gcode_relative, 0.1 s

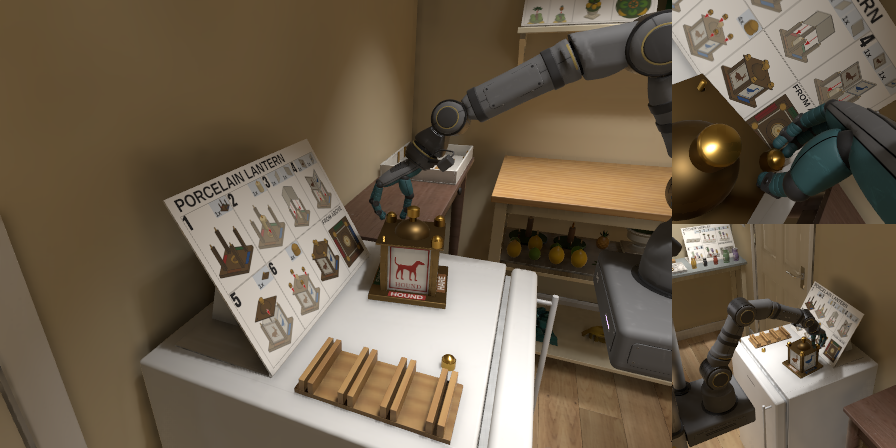R 573 58 135, -2 -1 -100, 97 24 -2, 28, tips 13 19 104, 18 59 105, 4 59 105. Base. Camera 344 825 459, 39 -83 -40, -91 -41 -3

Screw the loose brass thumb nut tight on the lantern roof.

G91 G1 X0.2 Y0.2 Z0.3 A-0.1 B-0.1 C11.4 S28.2
